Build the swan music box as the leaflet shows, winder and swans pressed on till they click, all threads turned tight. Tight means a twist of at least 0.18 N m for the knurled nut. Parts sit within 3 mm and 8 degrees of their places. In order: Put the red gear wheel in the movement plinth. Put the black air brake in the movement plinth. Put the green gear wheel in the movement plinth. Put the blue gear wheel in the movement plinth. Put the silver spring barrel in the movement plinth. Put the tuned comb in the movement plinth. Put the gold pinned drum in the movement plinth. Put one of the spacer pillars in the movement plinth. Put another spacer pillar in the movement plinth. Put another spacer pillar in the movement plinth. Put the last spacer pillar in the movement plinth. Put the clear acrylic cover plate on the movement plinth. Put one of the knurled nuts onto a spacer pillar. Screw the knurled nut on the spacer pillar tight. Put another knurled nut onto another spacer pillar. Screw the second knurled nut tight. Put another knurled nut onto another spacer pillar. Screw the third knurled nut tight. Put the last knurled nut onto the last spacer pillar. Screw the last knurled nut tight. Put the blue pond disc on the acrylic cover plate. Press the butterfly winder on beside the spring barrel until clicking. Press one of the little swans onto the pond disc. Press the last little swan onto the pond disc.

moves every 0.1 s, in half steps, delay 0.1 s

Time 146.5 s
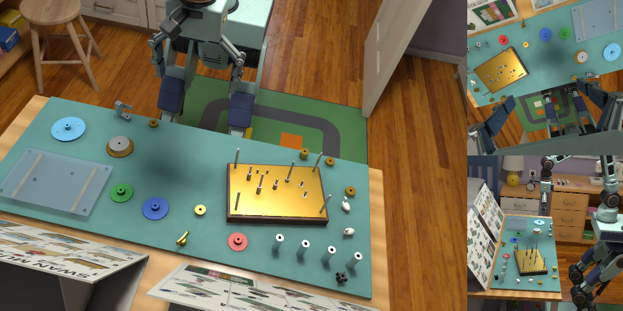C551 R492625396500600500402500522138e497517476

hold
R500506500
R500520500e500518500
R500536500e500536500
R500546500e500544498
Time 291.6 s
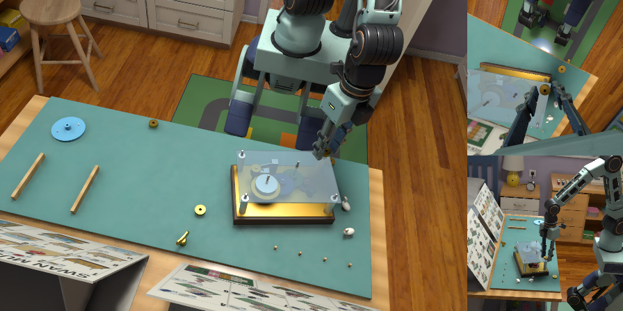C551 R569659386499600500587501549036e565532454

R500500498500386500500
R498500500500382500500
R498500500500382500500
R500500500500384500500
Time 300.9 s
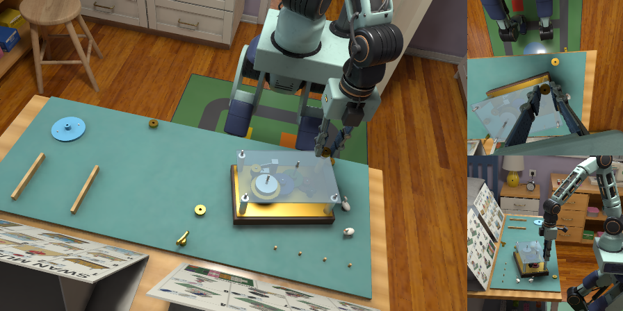C551 R569659386499600500600501499024e545535451

R500500500500620498500
R500500500500616500500
R500500500500618500500
R500500500500616500500
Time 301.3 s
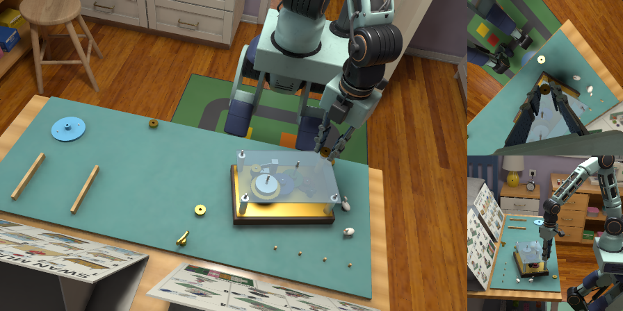C551 R569659386500600500568500426024e550534452

R500500500500616500500
R498500500500620500500
R498500500500618500500
R498500500500618500500
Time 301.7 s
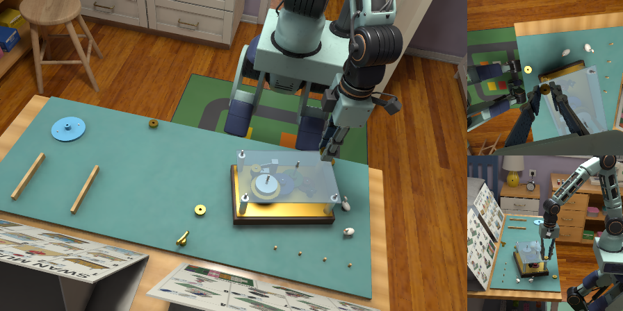C551 R569659386500600500485500401024e554533452

R498500500500616500500
R498500500500618500500
R499500502500618500500
R499500502500616500500
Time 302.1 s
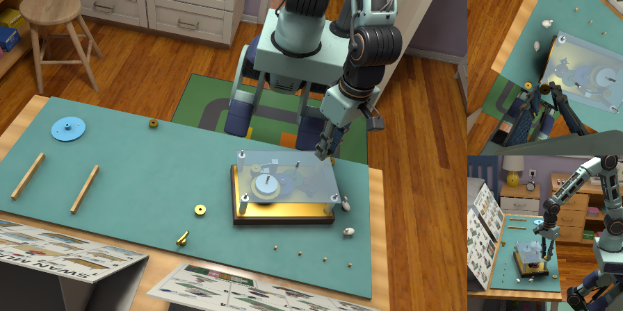C551 R569659386500600500414500450024e557533452

R499500502500620500500
R499500502500616500500
R499500502500618500500
R499500502500618500500
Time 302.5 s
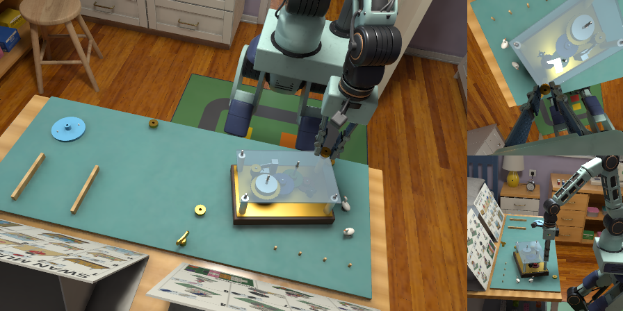C551 R569659386500600500406500534024e559533453

R499500502500618500500
R499500504500618500500
R501500504500620500500
R501500504500618500500
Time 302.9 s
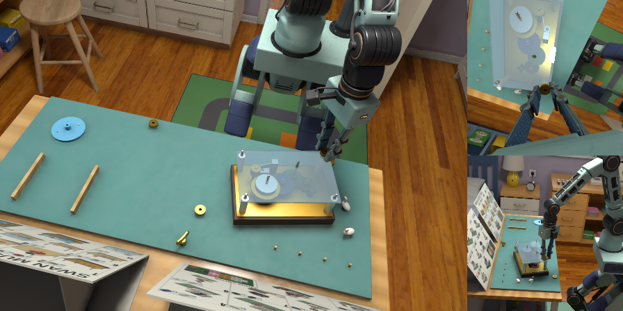C551 R569659386500600500458500591024e562532453

R500500502500618500500
R500500502500618500500
R500500502500618500500
R500500502500608500512
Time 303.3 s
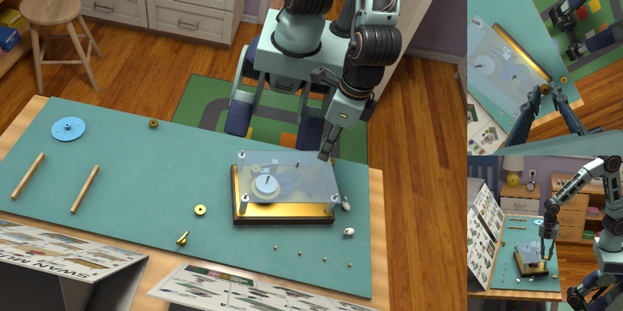C551 R569659386500600500545500589024e564533453

R500500502500564500500
R500500502500510500500
R500500502500450500500
R500500502500402500500
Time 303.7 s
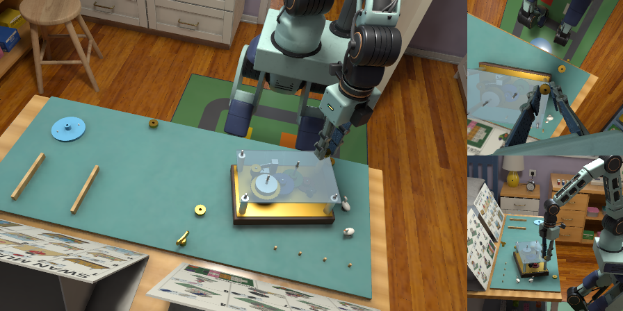C551 R569659386500600500587500549024e566533453

R500498502500384500500
R500500500500380500500
R500500500500382500500
R498500499500380500500
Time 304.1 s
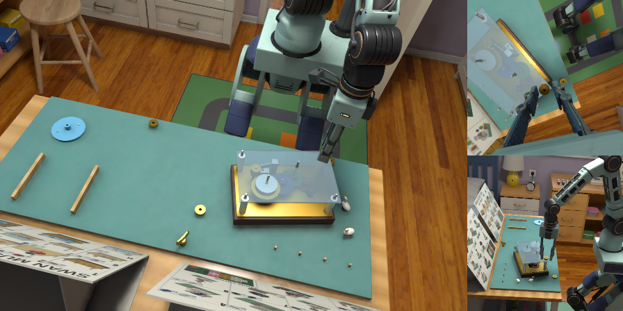C551 R569659387500600500526500596036e564532453

R500500498500382500500
R500500500500382500500
R500500500500382500500
R500500500502384500500
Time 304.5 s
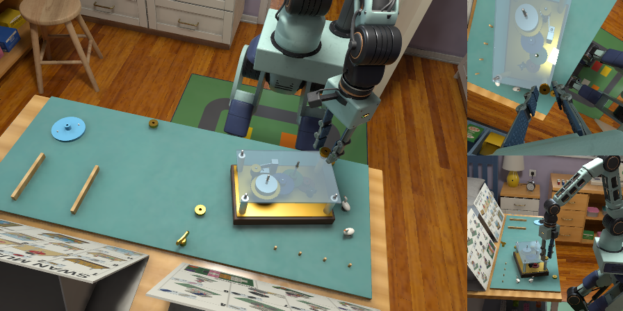C551 R569659386500600500441500580036e561532453

R500500498502382500500
R500500498500382500500
R500500500500380500500
R500500500500382500500
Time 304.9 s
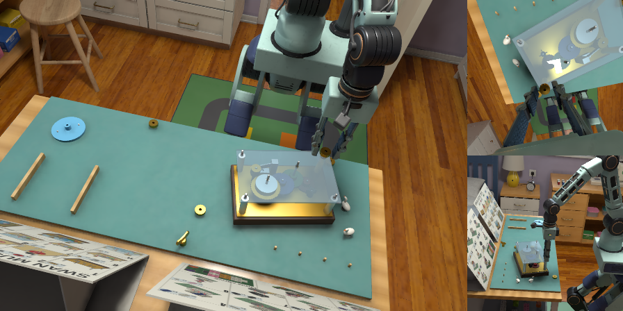C551 R568659386500600500400500505036e559533453

R500500498500384500500
R500500500500384500500
R500500500500382500500e479502497
R500500500500382500500
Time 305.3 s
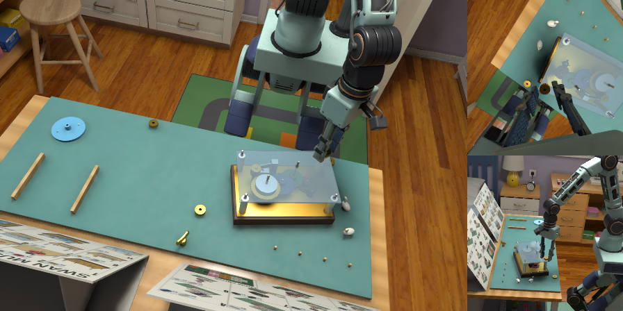C551 R569659386500600500434500425036e556533452

R500500500500380500500
R502500500500382500500
R500500500500382500500
R500500500500382500500
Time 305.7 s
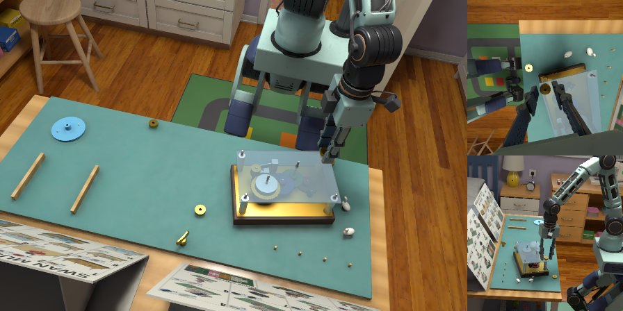C551 R569659386500600500516500401036e552533452

R500500502500384500500
R500500500500384500500
R500500500500384500500
R500500500500390500464
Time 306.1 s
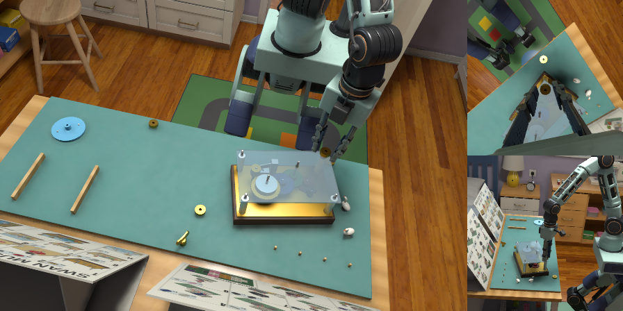C551 R569659386500600500581500442036e548534451

R500500502500436500500
hold
hold
hold
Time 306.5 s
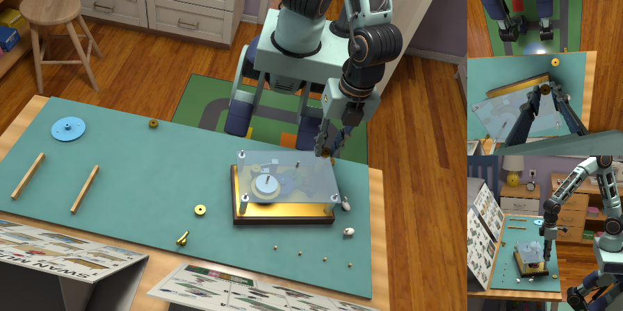C551 R569659386500600500600500500025e545534451

R500500500500502500500
hold
hold
R500500500500550500500
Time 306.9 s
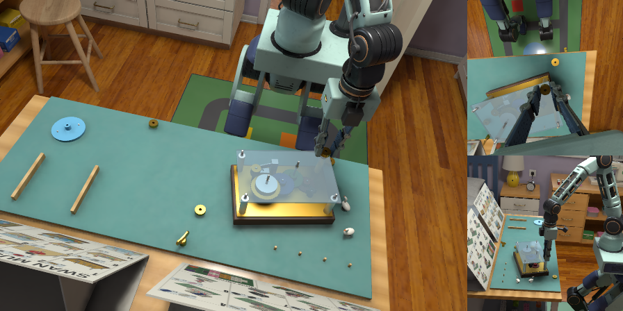C551 R569659386500600500600500499024e545534451

R500500498500600500500
R500500498500618500500
R500500498500618500500
R500500498500616500500
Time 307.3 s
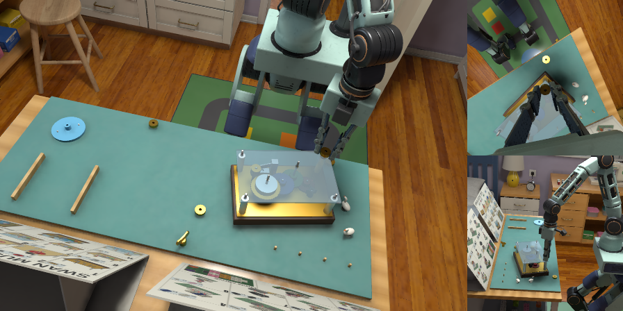C551 R569659386500600500582500443024e549534451

R498500499500620500500
R498500499500620500500
R498500499500618500500
R496500501500618500500
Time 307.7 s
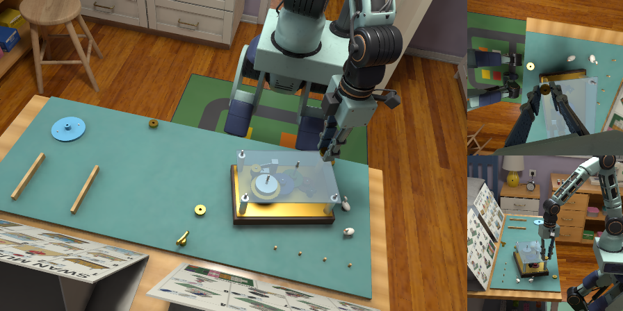C551 R569659386500600500508500400024e553533452

R496500501500618500500
R496500501500618502500
R497500503500616502500
R497500503500616500500
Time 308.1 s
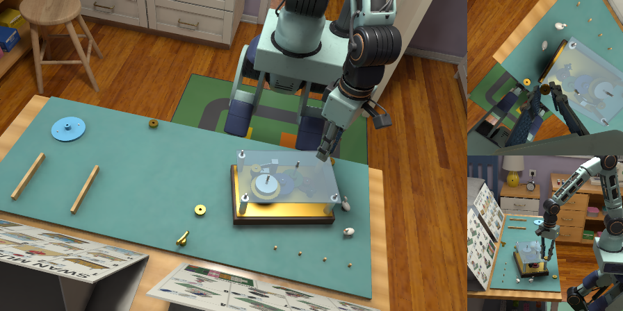C551 R569659386500600500427500432024e556533452

R497500503500620500500
R497500505502618500500
R499500504502620500500
R499500504502616500500
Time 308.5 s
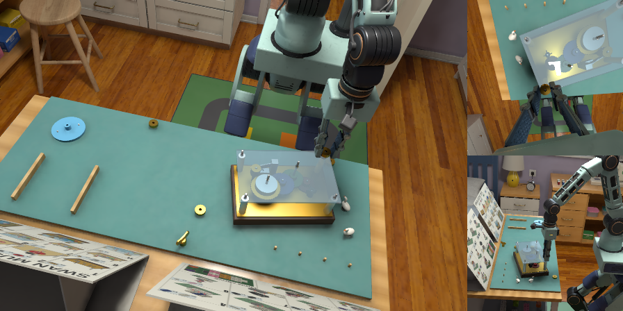C551 R569659386500600500401500514024e559533453

R499500504502616500500
R501500504502616500500
R501500504500618500500
R501500504500620500500
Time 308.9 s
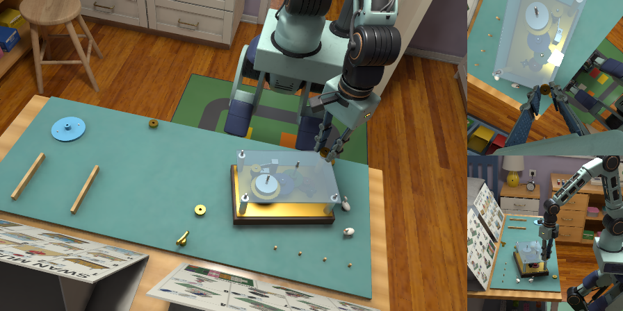C551 R568659386500600500448500585024e561533453

R503500503500616500500
R503500503500618500500
R502500501500616500500
R502500501500616500500
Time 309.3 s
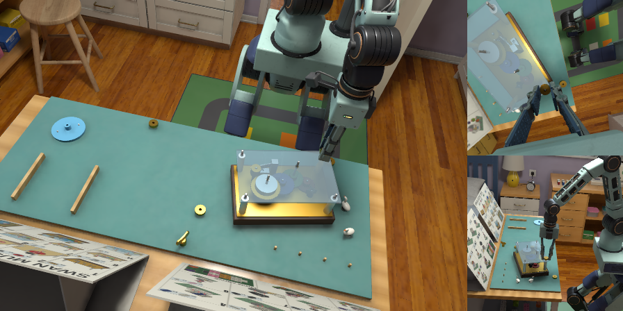C551 R568659386499600500535500594024e564532453

R502500501500608500512
R502500501500568500500
R500500500500510500500
R500500500500450500500
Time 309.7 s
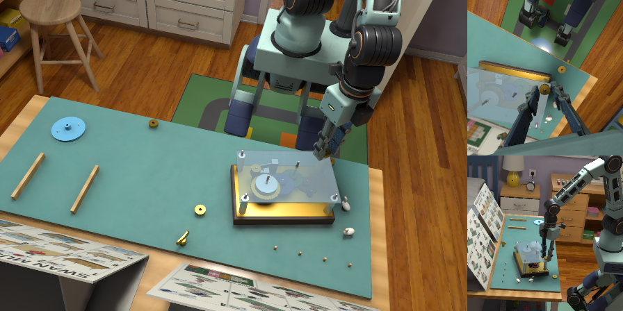C551 R569659386500600500587500549031e566533453

R500500500500404500500
R498500500500386500500
R498500500500382500500
R500500500500382500500
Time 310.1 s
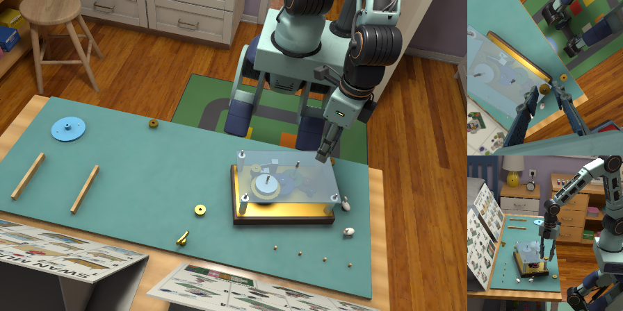C551 R569659386499600500556500583036e564532453

R500500500500384500500
R498500500502382500500
R498500500502384500500
R500500498500384500500
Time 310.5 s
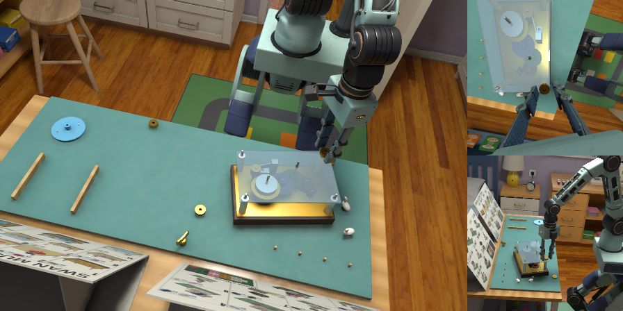C551 R569659387500600500460500591036e562532453

R500500500500384500500
R500500500500384500500
R500502500500380500500
R500502500500380500500
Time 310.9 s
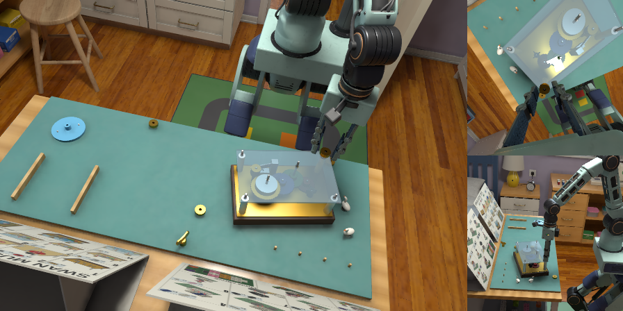C551 R568659386500600500407500538036e560533453

R500500498500382500500
R500500498500384500500
R500500500500382500500
R500500500500382500500e481502496
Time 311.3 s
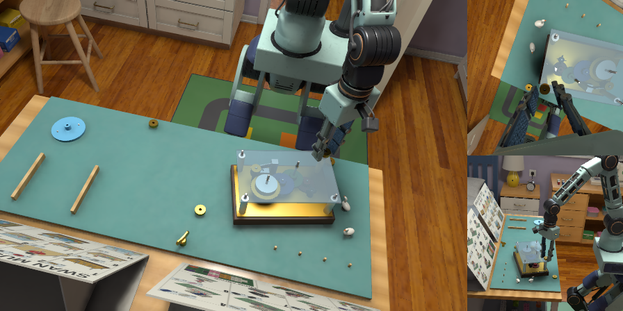C551 R568659386500600500419500441036e557533452

R500500500500382500500
R500500500500384500500
R502500500500384500500
R500500500500382500500
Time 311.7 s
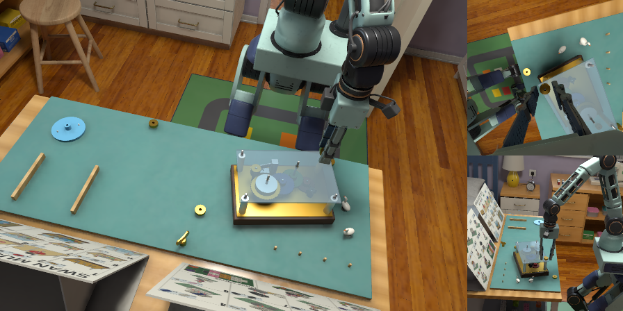C551 R569659386500600500494500400036e553533452

R500500500500384500500
R500500500500382500500
R502500500500380500500
R500500500500384500500
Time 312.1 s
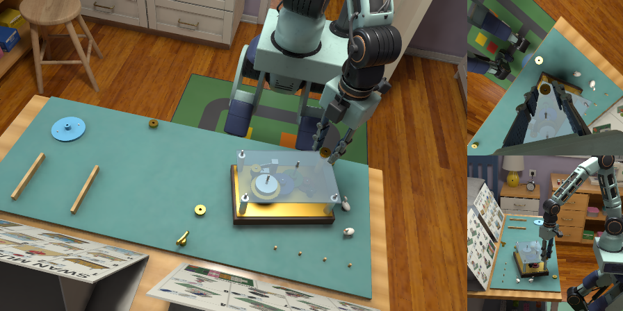C551 R569659386500600500574500433036e549534451

R500500502500394500464
R500500502500434500500
R500500500500488500500
R500500500500548500500
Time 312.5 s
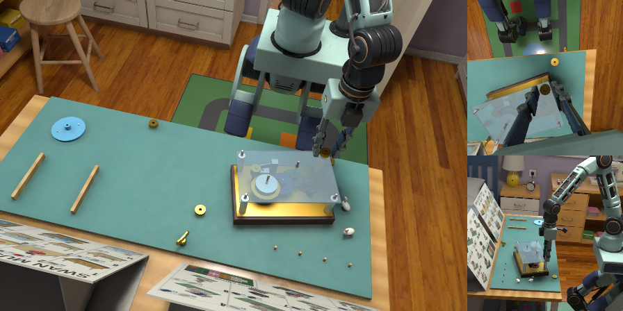C551 R569659386500600500600500499028e546535451

R500500500500594500500
R500500498500612500500
R500500498500616500500
R500500498500614500500
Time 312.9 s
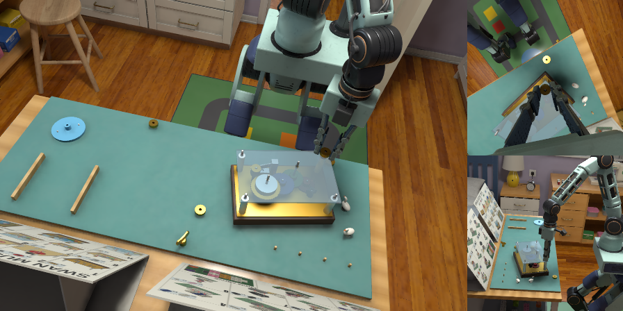C551 R569659386500600501584500446024e549534451

R498500499500614500500
R498500499500614500500
R498500500500614502500
R498500500500614502500
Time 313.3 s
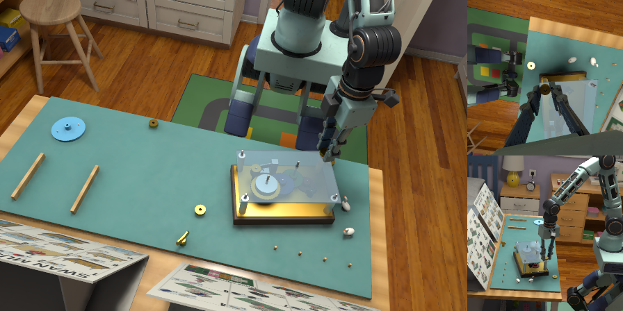C551 R569659386500600500524500403024e553533452

R498500500500612502500
R496500501500614500500
R496500501500614500500
R497500503500614500500
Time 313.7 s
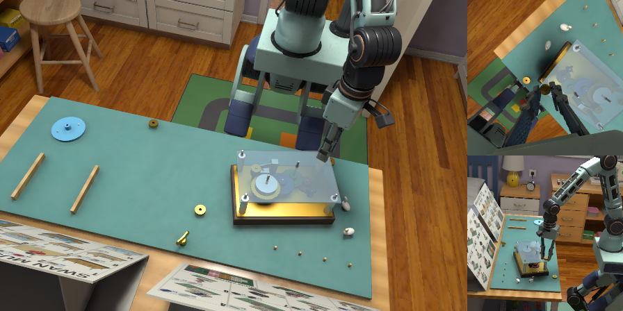C551 R569660386500600500434500425024e556533452

R497500503500612502500
R499500502502614501500
R499500502502616500500
R499500504500614500500
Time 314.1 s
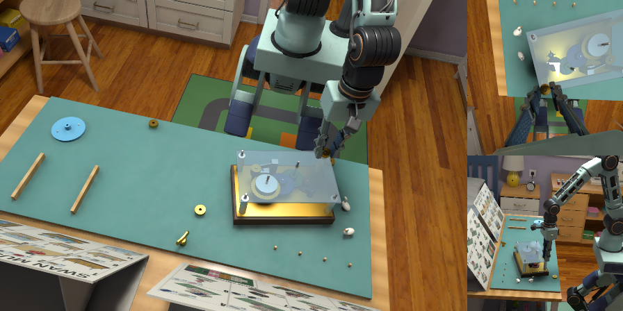C551 R569660386500600500400500501024e559533452

R499500502500612500500
R498500500500584500500
R498500500500554500500
R499500502500528500500
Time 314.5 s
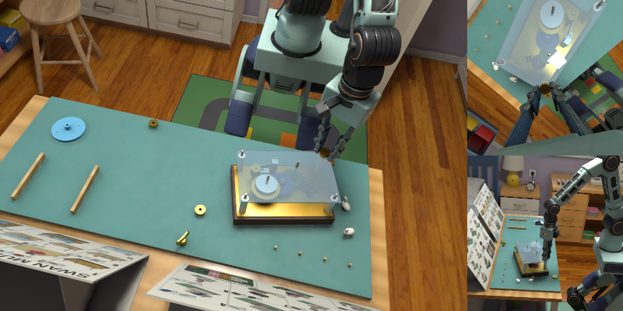C551 R569660386500600500424500565025e561533453

R499500502500510500500
hold
hold
hold
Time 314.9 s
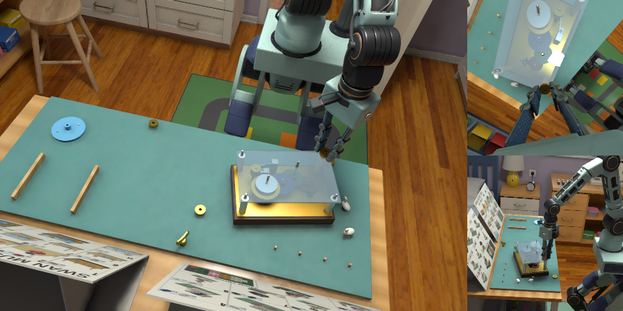C551 R569660386500600500437500577024e561532453

R498500500500530500500
R498500500500558500500
R499500502502568501500
R499500502502564501500
